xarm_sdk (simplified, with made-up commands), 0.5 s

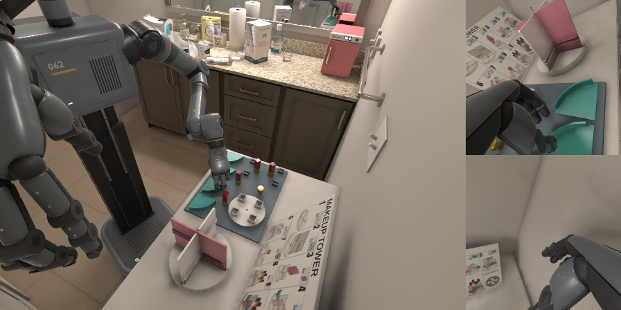R 702 -169 578, -3 23 -97, 86 -49 -14, 96, tips 17 -13 122, 29 106 123, 6 107 125, -18 107 121. L 438 221 70, 0 -2 -100, -92 40 -1, 31, tips 17 -23 124, 26 -71 125, 6 -70 124, -13 -41 66. Camera 910 -172 769, -52 52 -68, 69 72 3
right.set_servo_cartesian([701.9, -168.7, 578.2, -171.8, -10.9, 58.8])
right.set_gripper_position(850)
right.move_thumb(16.8, -12.7, 121.9)
right.move_index(29.1, 106.0, 123.5)
right.move_middle(5.6, 107.0, 124.6)
right.move_ring(-18.0, 106.8, 121.1)
left.set_servo_cartesian([438.0, 221.3, 69.6, -179.5, -1.0, -113.8])
left.set_gripper_position(275)
left.move_thumb(17.0, -22.8, 123.7)
left.move_index(25.7, -70.6, 124.9)
left.move_middle(5.6, -70.1, 124.3)
left.move_ring(-13.2, -40.7, 66.4)

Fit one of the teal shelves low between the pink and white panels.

right.set_servo_cartesian([701.8, -168.6, 578.2, -171.8, -10.9, 58.8])
left.set_servo_cartesian([438.7, 217.3, 51.3, -179.1, -0.7, -114.4])
left.set_gripper_position(168)
left.move_thumb(17.0, -28.8, 123.7)
left.move_index(24.5, -63.1, 124.9)
left.move_middle(5.6, -64.2, 124.4)
left.move_ring(-13.3, -40.7, 66.5)
